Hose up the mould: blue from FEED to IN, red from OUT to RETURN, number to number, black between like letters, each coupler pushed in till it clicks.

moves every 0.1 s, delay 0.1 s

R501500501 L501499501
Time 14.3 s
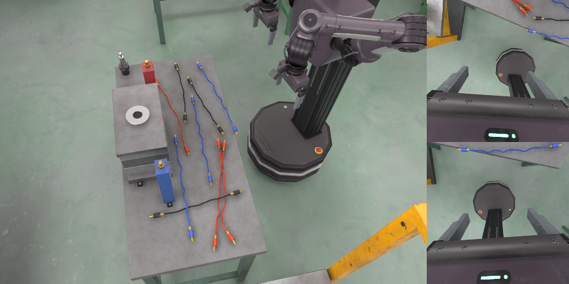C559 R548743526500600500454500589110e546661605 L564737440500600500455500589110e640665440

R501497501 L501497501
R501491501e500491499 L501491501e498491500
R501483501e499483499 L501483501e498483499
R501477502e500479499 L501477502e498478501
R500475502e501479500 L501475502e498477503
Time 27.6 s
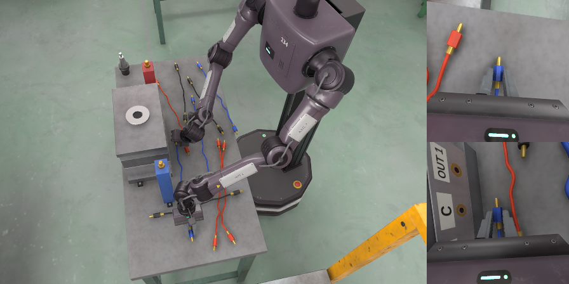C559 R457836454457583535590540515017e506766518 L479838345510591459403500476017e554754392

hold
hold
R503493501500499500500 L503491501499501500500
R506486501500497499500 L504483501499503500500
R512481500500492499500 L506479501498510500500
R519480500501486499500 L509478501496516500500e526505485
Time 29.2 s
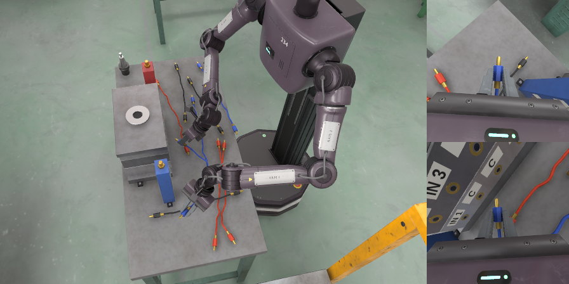C559 R464823442442581492543539582017e498761535 L474808358450581470430482569017e587750372

R506501479500472499500 L501476542507526499500
R507502480500472498500 L502476546507525498500
R507502482501473497500 L503478546507523496500e484494497
R507502484502475497500 L504480545506522495500
R506501488502480497500 L504484536504517495500
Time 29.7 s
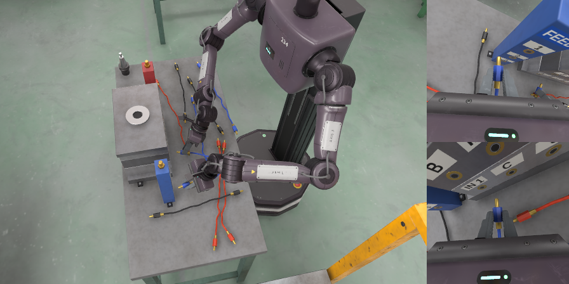C559 R467824432454582467501538593017e497760538 L474797379446584503464474590017e587747369

R505500493501486498500e496497495 L503489526503511496500
R504499497501492499500 L502494514502506498500
hold
hold
hold
hold
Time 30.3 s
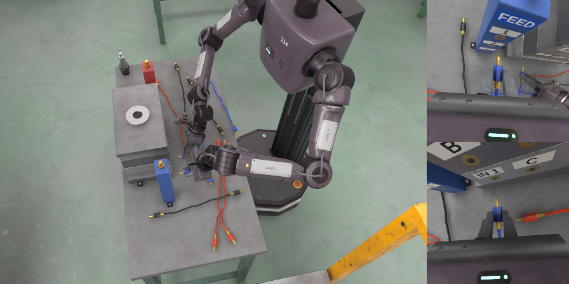C559 R469825428466585460481536591017e496759537 L476793391452586517480471594017e581746370

R500499500 L500499501
L499499501
R500499500
hold
hold
R496498501 L496500500
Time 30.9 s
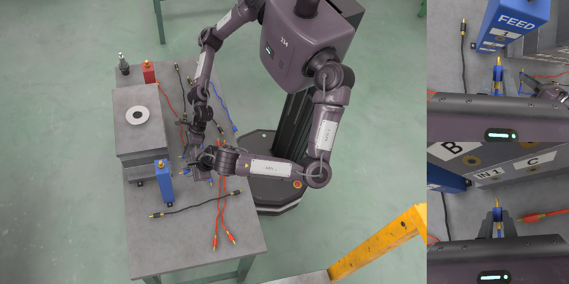C559 R469825427465585460481536591017e496759536 L475793391452586517480471594017e581746370

R492496501 L491500499500499501500
R489496501 L487500499500499502500
R487496500 L486500498499499503500
R487496500 L487500498
R490498500 L489499499
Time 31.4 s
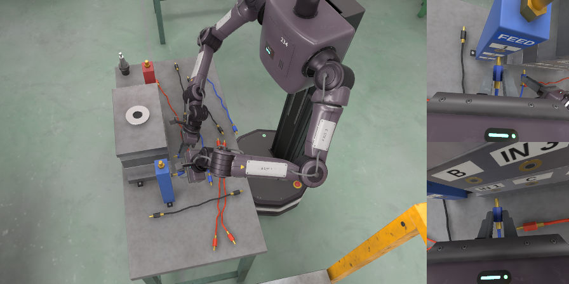C559 R463823427465585460481536591017e495759535 L469793389450585515480471594017e578746371

R490498499 L490498499500500501500
R490499499 L491499499
R492499499 L488498498
R491500499 L486498497
R491500499 L486498497
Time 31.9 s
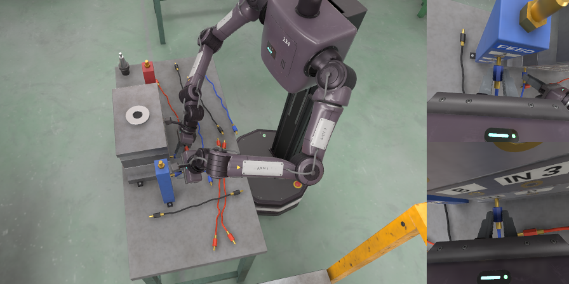C559 R460823426466585460480535591017e494758533 L467794389451586516481471594017e573746372

R491500499499501501500 L486498497
hold
hold
R495500501 L490498498
R499500502 L494498499
R506500503e499499505 L501498501
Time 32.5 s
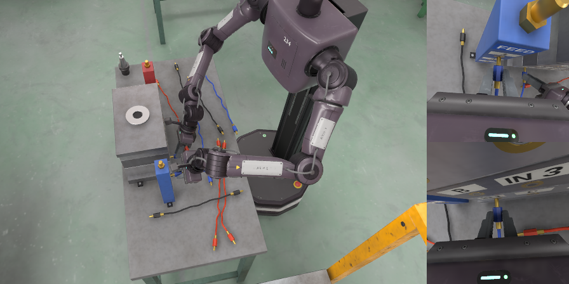C559 R460823426466585459480536591017e494758533 L467794389451586516481471594017e573746372

R514499504 L508498502
R519499505 L515498504
R520498505 L520498505
R517498504 L518498505
R512499503 L512499503
